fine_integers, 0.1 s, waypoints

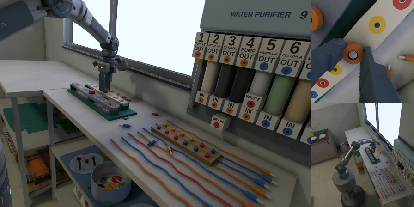R 557 476 908, 0 1 -100, 74 67 0, 30. Base. Camera 292 -493 1197, 50 80 -33, 87 -48 15
55651,47580,90765,-12709,-28716,-92,3028,0,0,0

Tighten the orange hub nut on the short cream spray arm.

55826,47484,90765,-13843,-28185,-68,2460,77,61,-1
